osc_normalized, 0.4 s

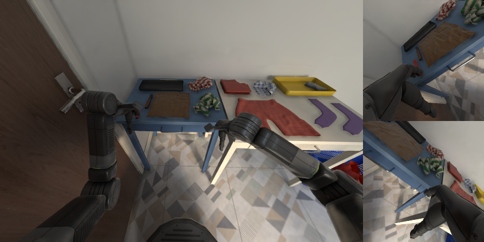R 509 -162 795, 0 0 -100, 100 0 0, 96, tips 15 -12 123, 21 106 124, 4 106 125, -13 107 122, -28 104 102. L 553 242 846, 0 0 -100, -100 0 0, 96, tips 15 12 123, 21 -106 124, 4 -106 125, -13 -107 122, -28 -104 102. Base. Head 2 36. Camera 162 6 1263, 70 2 -72, 3 -100 0

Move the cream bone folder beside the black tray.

[0.009, -0.015, -0.009, 0.003, 0.002, 0.000, -1.00, 0.000, 0.000, 0.000, 0.000, 0.000, 0.000, 0.000, 0.000, 0.000, 0.000, 0.000, 0.000, 0.000, 0.000, 0.000, 0.010, -0.016, -0.002, 0.003, 0.002, 0.000, -1.00, 0.000, 0.000, 0.000, 0.000, 0.000, 0.000, 0.000, 0.000, 0.000, 0.000, 0.000, 0.000, 0.000, 0.000, 0.000, 0.000, -0.001, -0.001, 0.000, 0.000]
